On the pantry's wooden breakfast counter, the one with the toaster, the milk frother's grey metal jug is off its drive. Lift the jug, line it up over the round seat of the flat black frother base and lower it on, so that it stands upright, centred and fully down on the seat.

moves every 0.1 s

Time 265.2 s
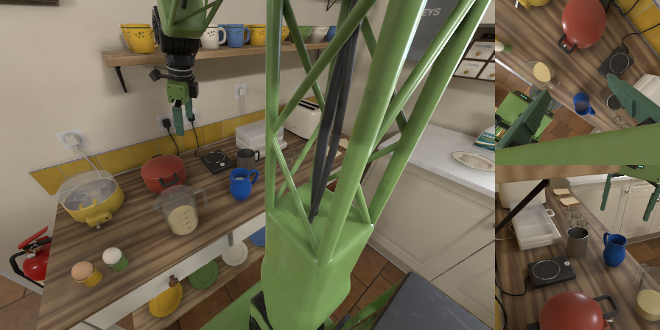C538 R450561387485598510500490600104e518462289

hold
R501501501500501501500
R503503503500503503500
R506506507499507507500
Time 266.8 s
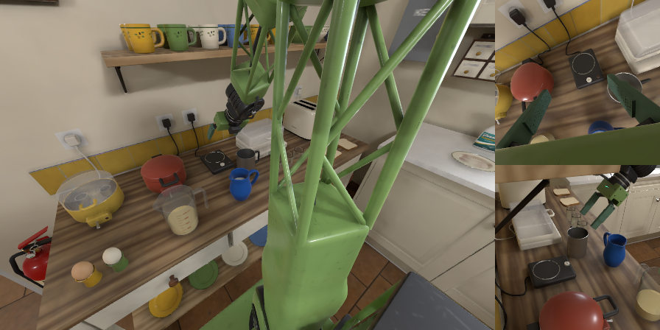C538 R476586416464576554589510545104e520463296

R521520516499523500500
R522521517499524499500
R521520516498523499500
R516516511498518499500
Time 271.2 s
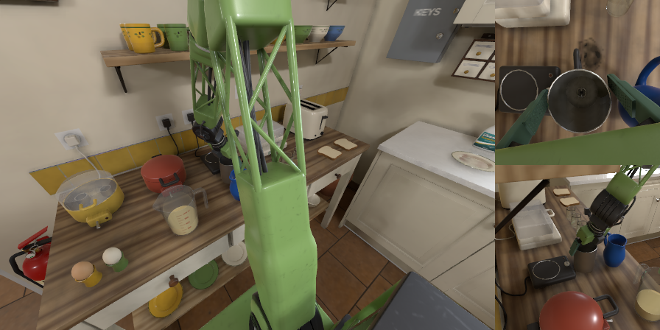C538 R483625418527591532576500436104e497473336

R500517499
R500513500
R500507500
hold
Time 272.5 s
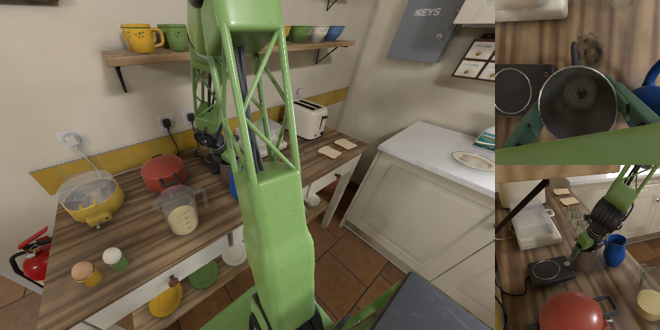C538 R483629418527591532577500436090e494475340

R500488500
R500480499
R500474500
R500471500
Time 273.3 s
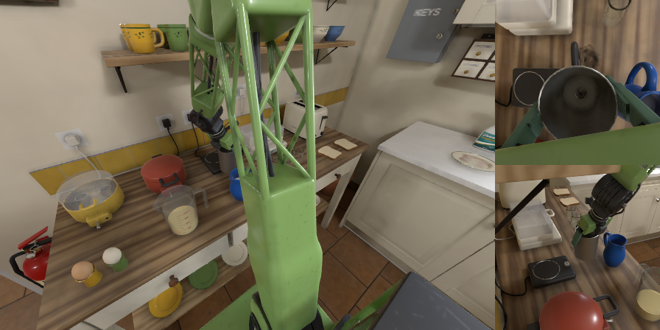C538 R484612418527591532577500436090e501470327

R500497500
hold
hold
R494500509500498500500
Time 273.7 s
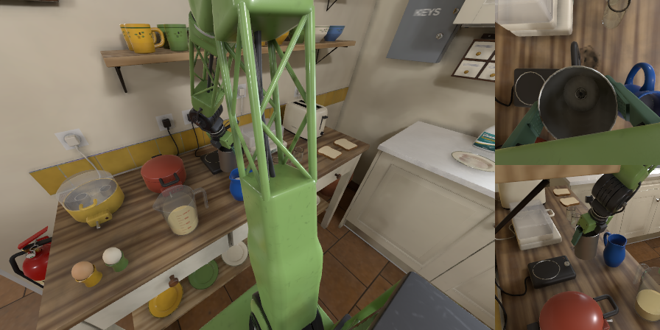C538 R484612418527591532577500436090e501470327

R487500519500495500500
R479500529500490500500
R473499536501485500500
R471500540501483500500
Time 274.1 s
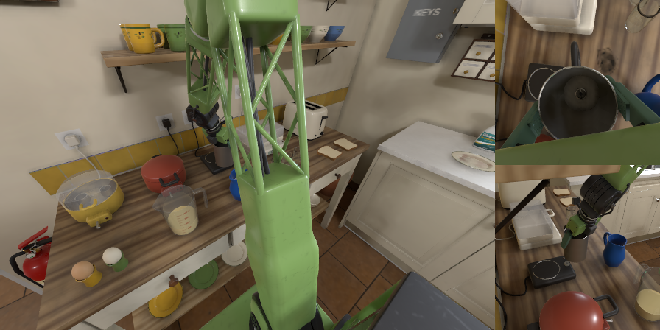C538 R475612430522591535585500447090e497473334

R470500541500483500500
R471499540500484500500
R472499538501485500500
R479499530501489500500
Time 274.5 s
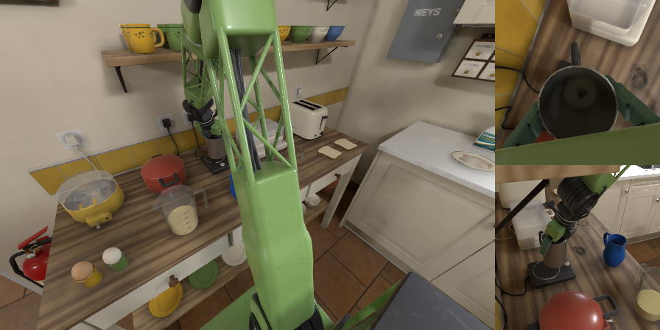C538 R463612447514591540595499469090e492477344

R487499519501493501500
R493499510
R498498503500499500500
hold
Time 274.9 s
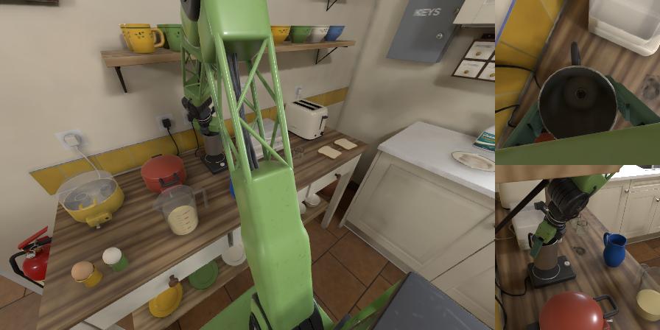C538 R459612452511591541597500475090e491479347

hold
R500508499
R500517499
R500520500
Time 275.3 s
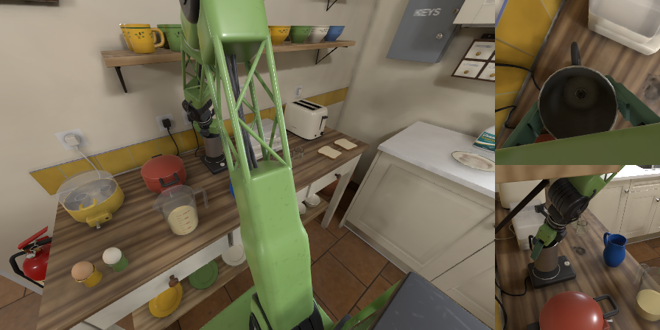C538 R459615452511591541597500475090e490480349

R500517500
R500513499
R500510500
hold
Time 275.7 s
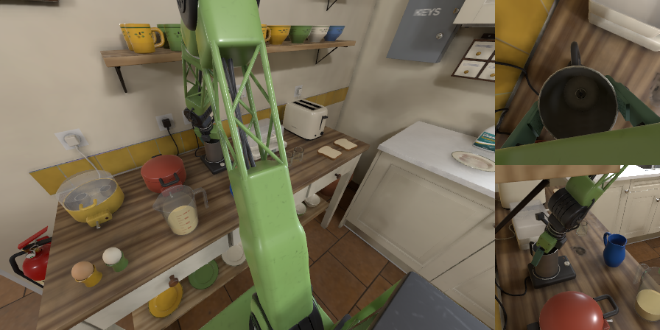C538 R459622452511591541597500475090e488482353

R500501500
hold
hold
R500499500
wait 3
R500500500500500500511
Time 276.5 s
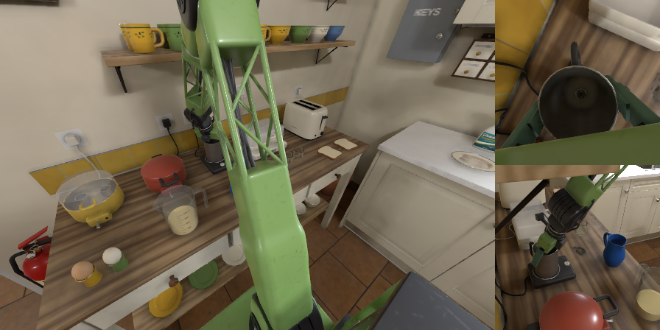C538 R459622452511591541597500475090e488482353

hold
hold
hold
R500498499
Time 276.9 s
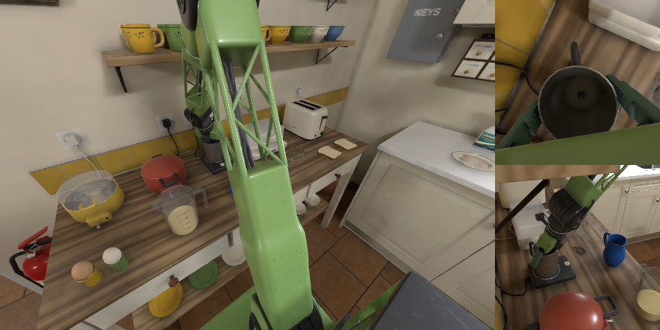C538 R459622452511591541597500475101e488482353

R499493495
R498486489
R496478484
R496472480
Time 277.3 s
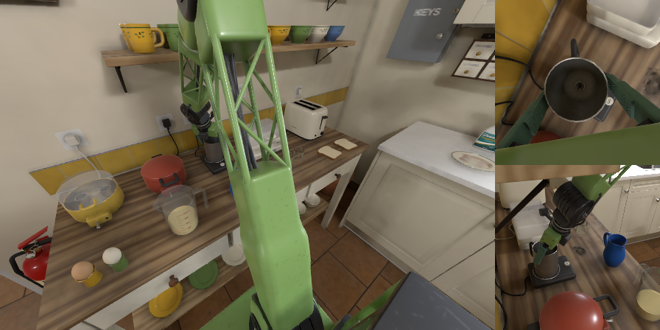C538 R458614447511591541597500475101e489479347

R496467474
R500467469
R508474464
R514483462
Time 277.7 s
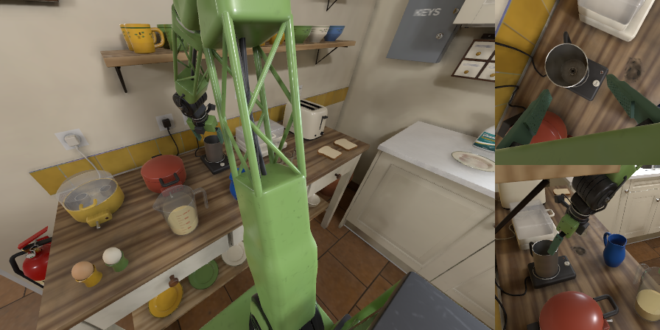C538 R459602433511591541597500475101e495472331

R515487464
R513490471
R510494480
R506496488500500500500
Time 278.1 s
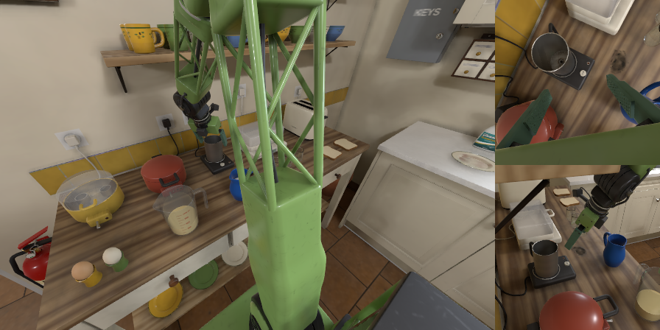C538 R464598422511591541597500475101e502468319

R503498495
hold
R500501500
hold
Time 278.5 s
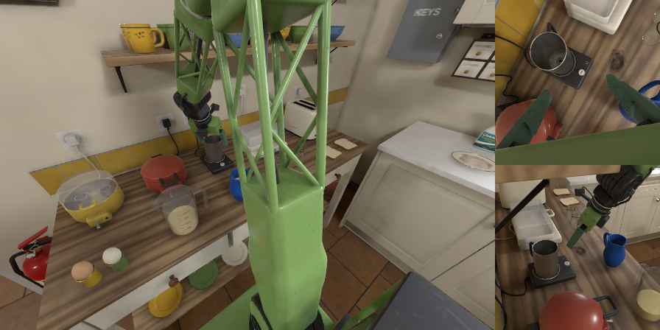C538 R465598421511590541597500475101e502467317

hold
hold
hold
hold
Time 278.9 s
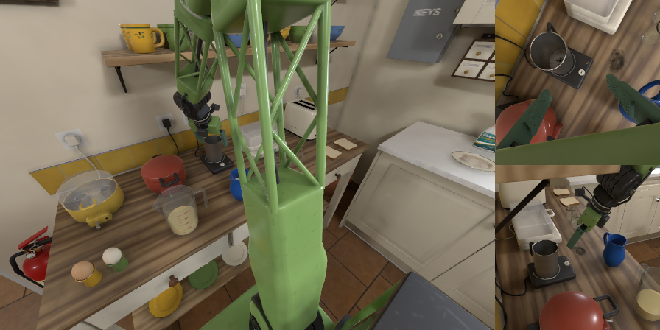C538 R465598421511590541597500475101e502467317

hold
hold
hold
hold
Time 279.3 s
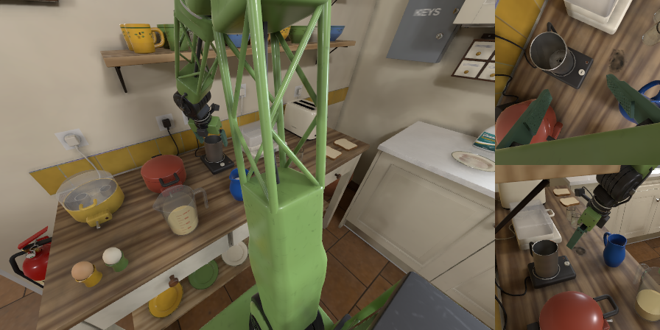C538 R465598421511590541597500475101e502467317

done
